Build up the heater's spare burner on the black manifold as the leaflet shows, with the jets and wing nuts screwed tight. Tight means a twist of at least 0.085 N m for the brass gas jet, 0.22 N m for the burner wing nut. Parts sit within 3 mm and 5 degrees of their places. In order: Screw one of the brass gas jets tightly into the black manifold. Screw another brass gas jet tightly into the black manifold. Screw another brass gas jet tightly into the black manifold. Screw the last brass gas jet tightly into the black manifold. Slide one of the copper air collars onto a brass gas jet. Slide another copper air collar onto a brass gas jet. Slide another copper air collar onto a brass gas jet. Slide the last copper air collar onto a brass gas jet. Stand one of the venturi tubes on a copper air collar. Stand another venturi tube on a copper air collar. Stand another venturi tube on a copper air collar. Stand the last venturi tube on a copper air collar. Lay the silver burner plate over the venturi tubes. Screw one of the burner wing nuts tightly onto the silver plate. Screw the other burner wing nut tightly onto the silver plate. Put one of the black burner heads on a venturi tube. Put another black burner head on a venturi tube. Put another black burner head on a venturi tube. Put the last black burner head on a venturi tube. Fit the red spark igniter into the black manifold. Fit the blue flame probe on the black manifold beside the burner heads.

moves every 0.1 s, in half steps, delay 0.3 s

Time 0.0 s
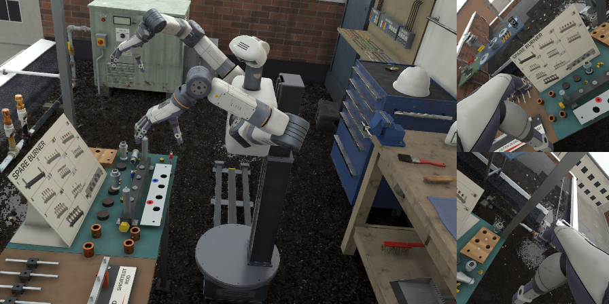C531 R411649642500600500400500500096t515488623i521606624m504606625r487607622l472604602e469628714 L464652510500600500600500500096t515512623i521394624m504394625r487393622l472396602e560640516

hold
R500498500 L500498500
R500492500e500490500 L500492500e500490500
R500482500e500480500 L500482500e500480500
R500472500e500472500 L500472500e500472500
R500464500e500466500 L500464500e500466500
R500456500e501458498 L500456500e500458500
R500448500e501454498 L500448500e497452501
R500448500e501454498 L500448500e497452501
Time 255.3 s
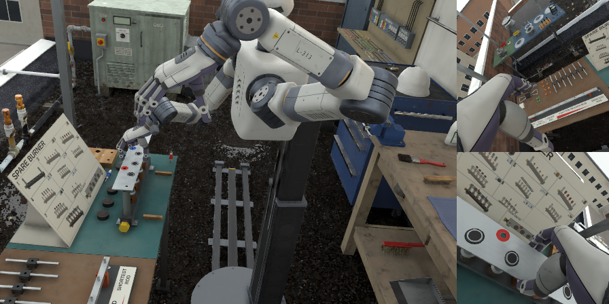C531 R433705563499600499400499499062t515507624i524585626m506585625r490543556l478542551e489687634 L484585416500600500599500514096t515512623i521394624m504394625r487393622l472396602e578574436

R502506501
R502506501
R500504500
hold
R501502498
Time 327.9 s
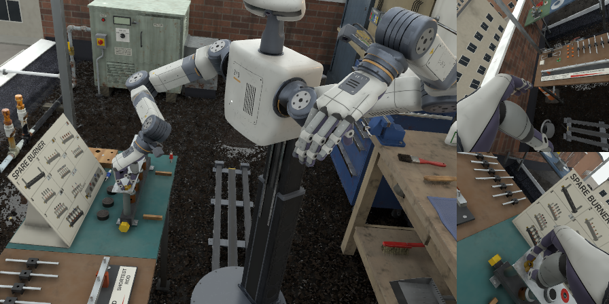C531 R435704518499600499408499461002t508533623i518557626m507545563r490543556l478542551e432654608 L552585401500600500584500555096t515512623i521394624m504394625r487393622l472396602e628574459

R501500503500506500500
R501500503500512500500
R501500503503514499500
R501500503503516499500
hold
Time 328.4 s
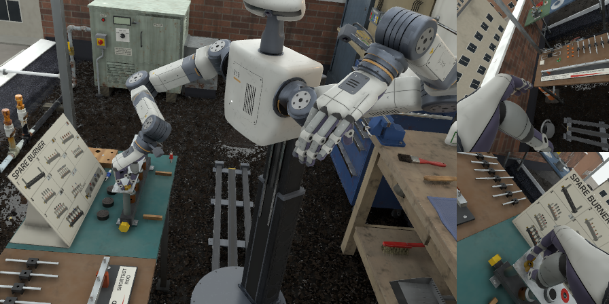C531 R435705518499600499407499462002t508533623i518557626m507545563r490543556l478542551e432654608 L552585401500600500584500555096t515512623i521394624m504394625r487393622l472396602e629574459

R501500503500508500500
hold
hold
R501500503503500499500t512513497
R501498503503486499500t508506499i500494498
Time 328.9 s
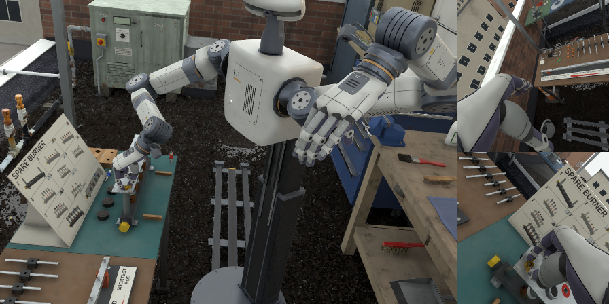C531 R435705518499600499404499470002t507534623i518557626m507545563r490543556l478542551e433656606 L552585401500600500584500555096t515512623i521394624m504394625r487393622l472396602e628574459

R501496503503476499500t500499500i500501500
R501494503502480501500t500498500i500502500
R501490503500494500500t500496500i500504500
R499472502500514500500t503488500i499513499m500499503r500499502l500499502e495492485
R496454502500526500500t505478501i498527498m500499507r500497504l500499503e493490473
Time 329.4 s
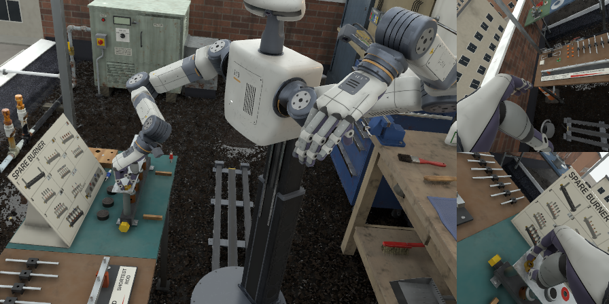C531 R435704518500600499408499462003t507533623i518558626m507545563r490543556l478542551e432655608 L552585401500600500584500555096t515512623i521394624m504394625r487393622l472396602e628574459

R492436502500510500500t506484501i497527497m500499508r500498506l501498506e486474488
R487432502501484498500i498513499m500500506r500499504l501499504
R479452504503468499500t503498500i499500501m499500504l500500502
R476482502501462498500t502499500i500495501m499500503r500500502l500500502
R474508501500460500500i500496501m500500502r500500502
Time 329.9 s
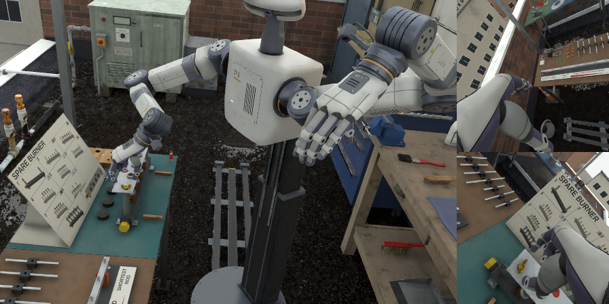C531 R435696518499600499405499468034t511514624i516583625m507543569r490540560l478540554e431652606 L552585401500600500584500555096t515512623i521394624m504394625r487393622l472396602e629574459

R472520500500460500500r500500502
R472528500500460500500r500500502l500500501
R469530501500460500500r500500502l501500501
R466528503500460500500
R464526502500462500500l501500501
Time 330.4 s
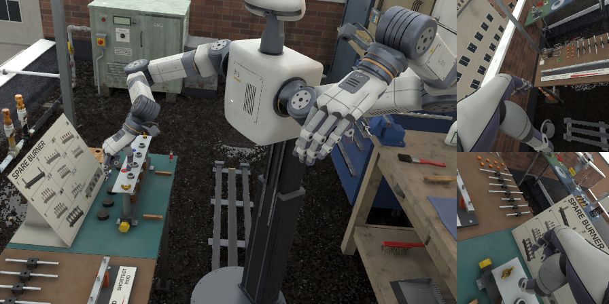C531 R428691519500600500421500439036t515511624i515582625m506543574r490540564l478540558e429645616 L552585401500600500584500555096t515512623i521394624m504394625r487393622l472396602e629574459

R466526503500462500500l500499501
R465528505500460500500e498482515
R469532505498460499500e497482510
R474538506498460499500
R480544507499462502500
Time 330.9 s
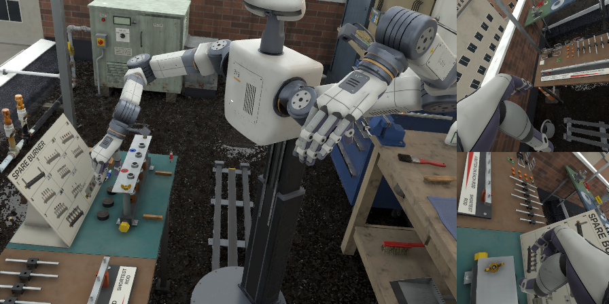C531 R420699519500600501447501415036t515512624i515582626m506543574r490540566l479539559e430642623 L552585401500600500584500555096t515512623i521394624m504394625r487393622l472396602e629574459

R483548509499460502500
R488554509500460500500
R491558508500460500500
R495564509500460500500
R497566510500460500500
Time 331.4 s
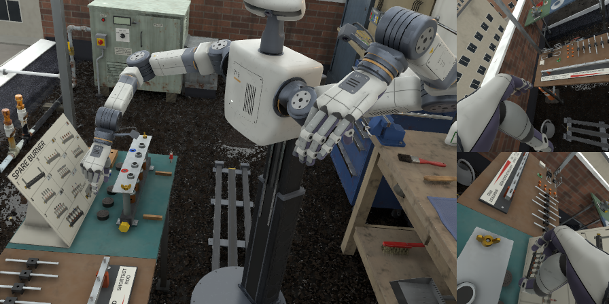C531 R413709521500600500481500402036t515512624i515582626m506543574r490540566l479539560e429639623 L552585401500600500584500555096t515512623i521394624m504394625r487393622l472396602e629574459

R498568511499460502500
R501566510499462502500
R504556509500470500500
R503542506500478500500
R501524503501488503500
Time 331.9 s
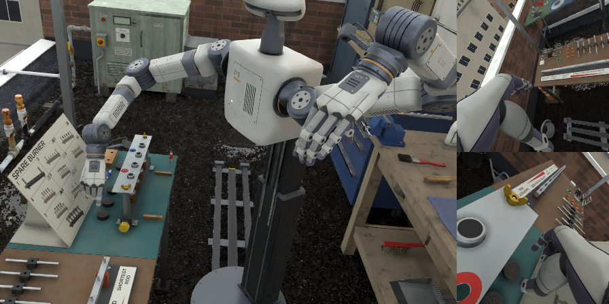C531 R412726523500600500516500401036t515512624i515582626m506543574r490540566l479539560e430647618 L552585401500600500584500555096t515512623i521394624m504394625r487393622l472396602e629574459

hold
R500500500500498500500
hold
hold
R500510500t501501500i500499500
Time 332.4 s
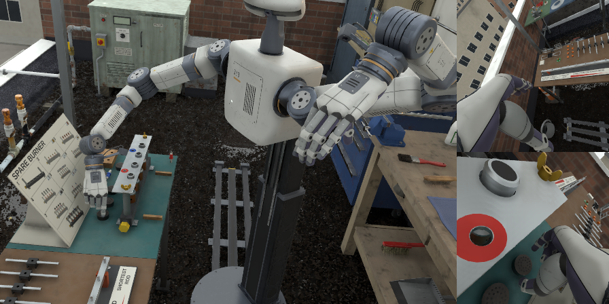C531 R412735525499600500533500405036t515512624i515582626m506543574r490540566l479539560e432653614 L552585401500600500584500555096t515512623i521394624m504394625r487393622l472396602e629574459

R500522500t501505500i500495500m500500499r500500499l500500499
R502528501t500501500i500499500m500500501r500500501l501500500
R503526499t500506500i500494500m500500499r500500499l500500499
R502524501t500499500i500501500m500500501r500500501l500500501e502506492
R500516500t500499500
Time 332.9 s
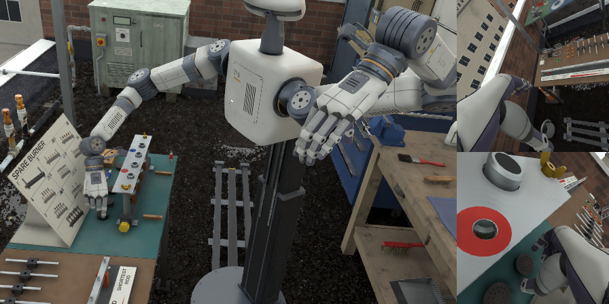C531 R412738525500600500533500406034t515513624i515580626m506543574r490540566l478539559e433654613 L552585401500600500584500555096t515512623i521394624m504394625r487393622l472396602e629574459

R498508499
hold
hold
hold
Rt500511500i500489500
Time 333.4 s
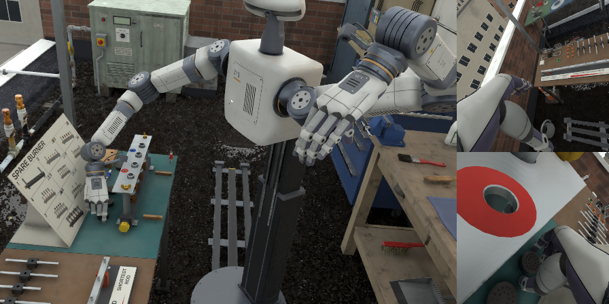C531 R412742525500600500533500406032t515514624i515579626m506543574r490540567l478539560e434656611 L552585401500600500584500555096t515512623i521394624m504394625r487393622l472396602e628574459

Rt500505500i500495500m500500499r500500499l501500499
Ri500497500m499500500
Rt500501499i500496499
Rt501509499i501489498m500500498r500500498l500501499
Rt501515497i502483496m501500497r500500497l500500497
R500488500t501518497i502483496m501500497r500500497
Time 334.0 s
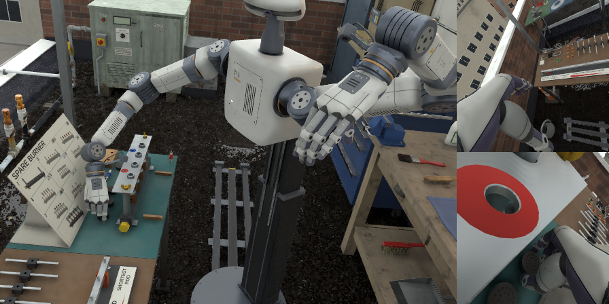C531 R413743525500600500533500406025t515519624i515574626m506543574r490540566l479539559e434656611 L552585401500600500584500555096t515512623i521394624m504394625r487393622l472396602e628574459

R500466500i502483496m500500497r500500497l501500497
R498440503m500500497r500500497
R497418510m500500497r500500497l501501498
R495404513t501517496m500500497r500500497l500500498
R496400516502502501500e485444538
R502402517m500500497r500501497l500500498e488444537
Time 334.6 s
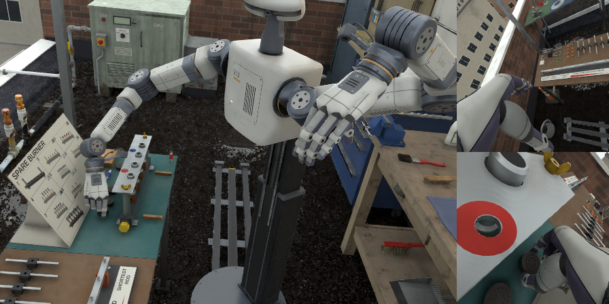C531 R412736525500600500533500406022t515521624i516572625m506543570r490540561l479539555e432653613 L552585401500600500584500555096t515512623i521394624m504394625r487393622l472396602e628574459

R511404518e492448537
R529410517499498497500
R552424518m500501498r500501499l500501499
R570446522500498500500
R582470526
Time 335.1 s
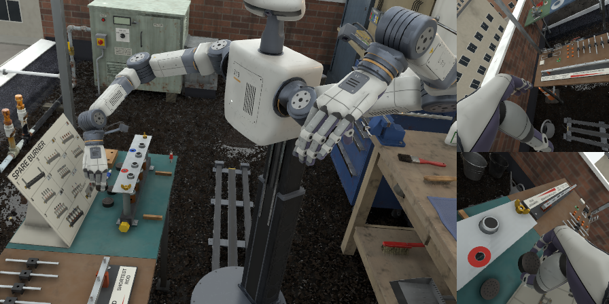C531 R413711529499600501532501405022t515521624i516572625m507543565r490541557l479540552e430639624 L552585401500600500584500555096t515512623i521394624m504394625r487393622l472396602e629574459

R578488524m500501499r499501499l500501499
R563502518
R541508510
R519506504
hold
